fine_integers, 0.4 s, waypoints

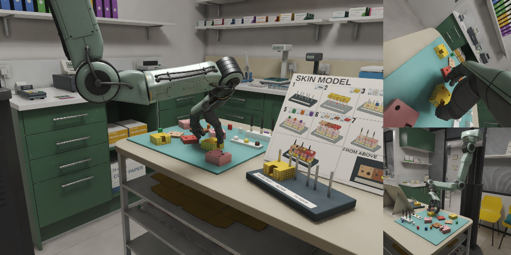R 519 -94 56, 34 -4 -94, 10 99 0, 73, tips 20 10 149, 31 102 150, 9 102 150, -13 48 80. Base. Camera -218 -681 347, 71 65 -27, 67 -74 1
51930,-9392,5572,1428,27892,-281,7289,1972,1005,14883,3124,10224,15024,857,10186,15016,-1343,4848,7970,0,0,0

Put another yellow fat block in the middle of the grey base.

52066,-9375,3592,1558,27886,-300,6359,1972,1505,14883,3054,9717,15025,854,9509,15020,-1340,4840,7917,2,0,2
